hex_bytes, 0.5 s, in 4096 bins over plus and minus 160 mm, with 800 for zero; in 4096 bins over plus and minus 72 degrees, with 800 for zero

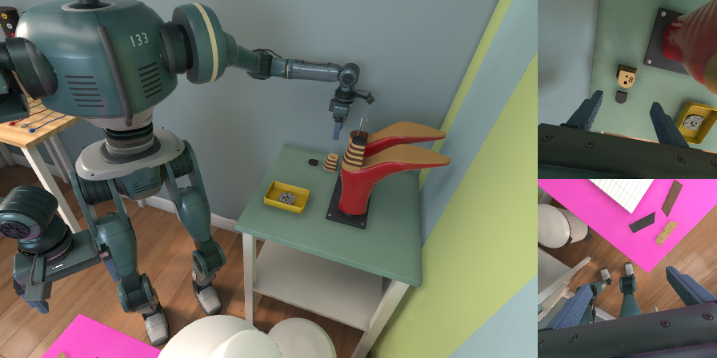R -335 531 299, 0 100 0, -84 0 -54, 110. L 272 559 958, 0 100 1, -35 1 -94, 71. Base. Camera 731, 2 64 77, 100 -3 0

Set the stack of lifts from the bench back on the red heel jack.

8008008008008008000007F17E5C0C7FE7FA8025BA800800800
